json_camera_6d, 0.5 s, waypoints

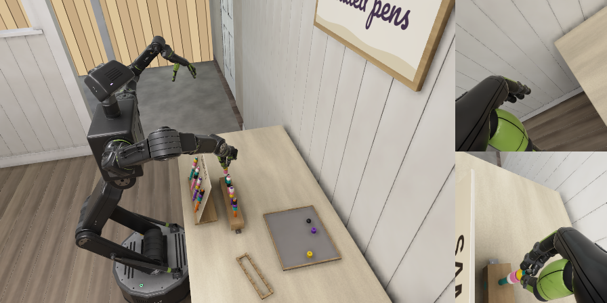R -11 60 1357, 5 79 62, 40 -58 71, 3, tips 14 37 124, 24 54 125, 6 54 125, -10 43 56, -22 42 51. L -241 -408 1655, 5 79 62, -96 21 -20, 96, tips 15 12 123, 21 -106 124, 4 -106 125, -13 -107 122, -28 -104 102. Base. Camera 1035, -5 -79 -62
{"right": {"position": [-0.011, 0.060, 1.357], "rotation": [-0.917, -0.211, 0.339, 0.397, -0.582, 0.710], "gripper": 0.003, "thumb": [0.014, 0.037, 0.124], "index": [0.024, 0.054, 0.125], "middle": [0.006, 0.054, 0.125], "ring": [-0.010, 0.043, 0.056], "little": [-0.022, 0.042, 0.051]}, "left": {"position": [-0.241, -0.408, 1.655], "rotation": [0.288, 0.580, -0.762, -0.957, 0.212, -0.200], "gripper": 0.096, "thumb": [0.015, 0.012, 0.123], "index": [0.021, -0.106, 0.124], "middle": [0.004, -0.106, 0.125], "ring": [-0.013, -0.107, 0.122], "little": [-0.028, -0.104, 0.102]}, "base": [0.000, 0.000, 0.000]}

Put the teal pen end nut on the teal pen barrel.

{"right": {"position": [-0.012, 0.057, 1.355], "rotation": [-0.918, -0.210, 0.336, 0.393, -0.584, 0.710], "gripper": 0.000, "thumb": [0.014, 0.040, 0.124], "index": [0.023, 0.052, 0.125], "middle": [0.006, 0.053, 0.125], "ring": [-0.010, 0.042, 0.056], "little": [-0.021, 0.041, 0.052]}, "left": {"position": [-0.241, -0.408, 1.654], "rotation": [0.288, 0.581, -0.761, -0.956, 0.213, -0.199], "gripper": 0.096, "thumb": [0.015, 0.012, 0.123], "index": [0.021, -0.106, 0.124], "middle": [0.004, -0.106, 0.125], "ring": [-0.013, -0.107, 0.122], "little": [-0.028, -0.104, 0.102]}, "base": [0.000, 0.000, 0.000]}
